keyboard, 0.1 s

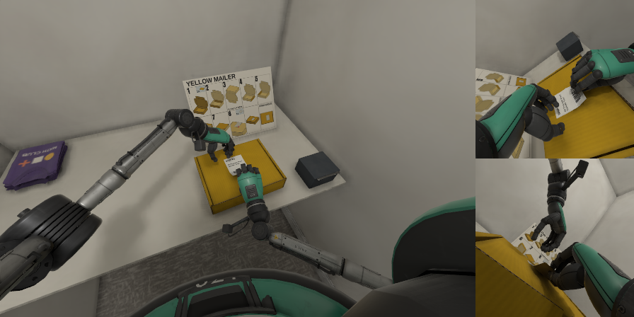R 16 530 379, -11 49 86, -23 -86 46, 0, tips 16 42 124, 21 53 125, 5 53 125, -12 50 121, -28 51 109. L -57 491 422, 0 100 -2, -89 -1 -46, 33, tips 15 -23 125, 21 -71 126, 4 -71 125, -12 -72 122, -27 -73 109. Base. Head -11 49. Camera 626, 0 77 64, 100 0 0

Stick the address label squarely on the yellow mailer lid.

L> d10 f7 w7 e1
